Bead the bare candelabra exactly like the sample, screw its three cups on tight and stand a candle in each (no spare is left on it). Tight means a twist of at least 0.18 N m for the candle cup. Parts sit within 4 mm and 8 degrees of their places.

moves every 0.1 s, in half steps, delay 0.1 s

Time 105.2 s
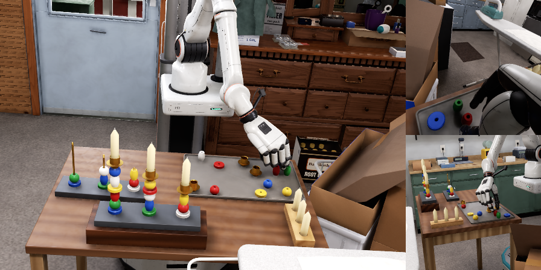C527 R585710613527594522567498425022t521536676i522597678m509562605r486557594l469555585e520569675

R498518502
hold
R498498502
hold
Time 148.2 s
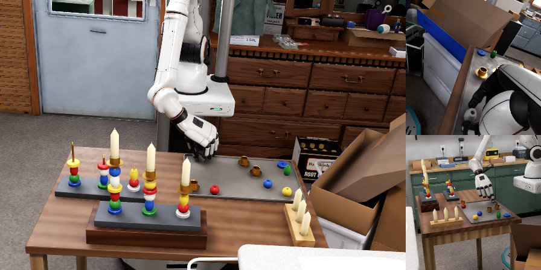C527 R519714629506597524599498485010t522547677i525593678m505562605r486557594l470555584e491569671

Rt500504500i500497500
Rt500505500m499500500
Rt500505500i499496500
Rt500502499i499498499m501500500
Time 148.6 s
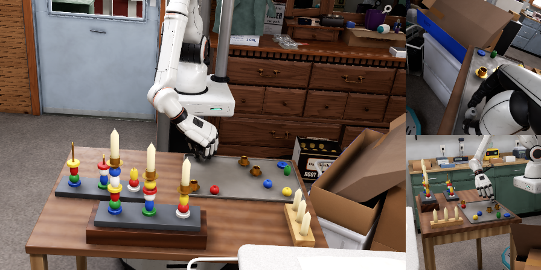C527 R519714629506597524599498485005t521550677i526593679m505561605r486557594l470555584e491569671

Rt501505498i499494498m502501497r500501497l500501497
Rt501507498i499492498m502500495r500500496l501501496
Rt500500501i498501500m501501502r500500501l500500501
Rt500500501i498500501m501500504
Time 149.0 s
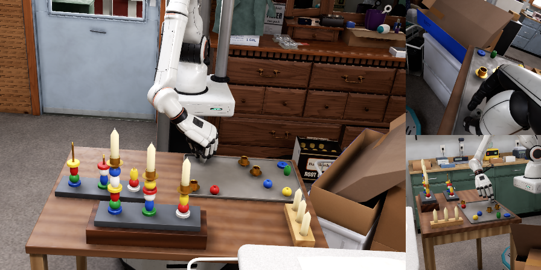C527 R519714629506597524599498485000t522557675i525586677m507561601r486557590l470556581e491569671

Rt499500501i498499501
Rt500504500i499497500
Rt500504500i500495500
Rt500503500i500495500m501500500
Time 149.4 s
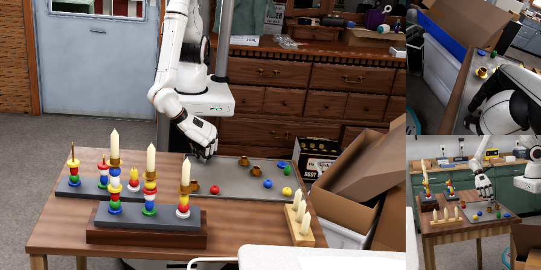C527 R519714629506597524599498485000t522558677i523586678m508561605r486557594l469555585e491569671

hold
Ri500495500
Ri500495500
Ri500495500
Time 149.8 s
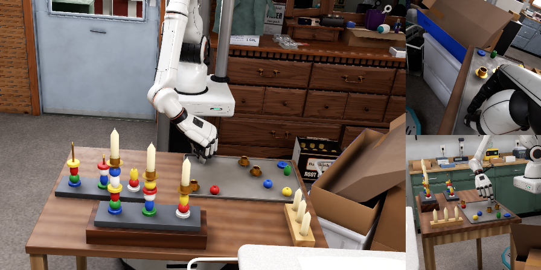C527 R519714629506597524599498485000t522559677i523581678m509562605r486557594l469555585e491569671

R498486502i500494500
R496464500t500502499i500497499
R479446488500506500500t500508498i501492497m500500497r500501497l501500498
R451442472500514500500t501513496i502489495m500499495r500500496l501501496
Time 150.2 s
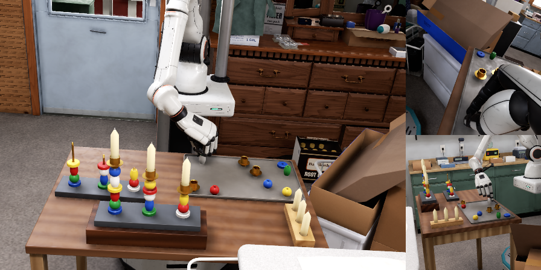C527 R518709629506597523599498485000t521558677i523576679m509562605r486557594l469555585e491566675

R428448460500518498500t501505499i501495499r500500496l502501496
R419458455502520500500m500500495r500500496l501501496
R417466452502522500500t500503499i501496499m500500496r500500496l500500497
R415468450502522500500m500501497r500501497l500501497
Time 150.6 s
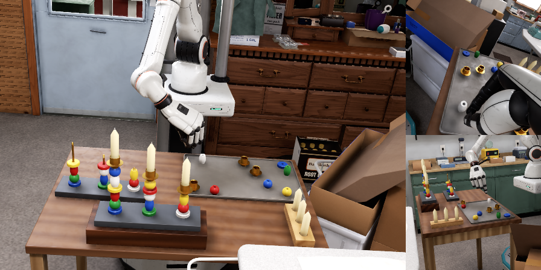C527 R503698620510597522596497471000t521559677i523577679m509561599r486557589l470557580e485566678

R411468450502522502500m500501498r499501498
R415470450500522502500
R417470450500522502500
R417468452500522502500t500503498i500497499r500501500
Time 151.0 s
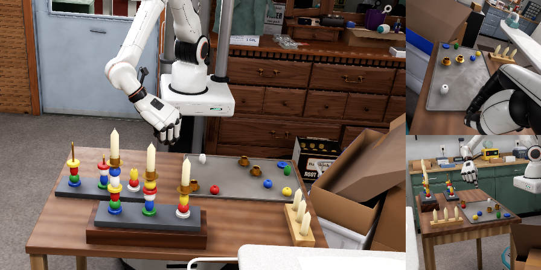C527 R481690607514597520588497453000t521559677i524577679m509562596r486558586l470557577e478568677

R417468452500522502500
R415468452500522502500
R415468450500522502500i501497499
R417468450498522502500
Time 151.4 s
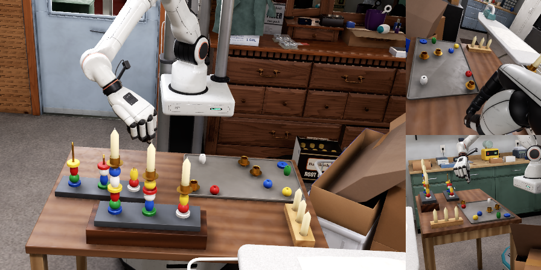C527 R463683596518597518579497439000t521559676i523576678m509562596r486558586l470557577e470572675

R417468450498522502500
R417468452500524502500
R417468452500524502500t500503499
R417468452498522502500
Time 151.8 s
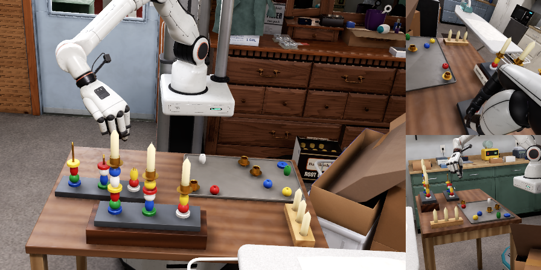C527 R444676584521597515567497426000t521559676i524576678m509562596r486558586l470557577e463579672

R417468452498522502500
R417468450498522502500i500498499
R419470451498522502500
R419470451498524502500
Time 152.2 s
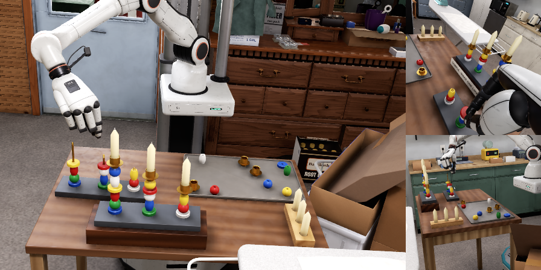C527 R425669573523597511554497416000t521559676i524577678m509562596r486558586l470557577e454589667

R432480460498520504500
R455496473498514504500
R478506485
R493504495498502502500
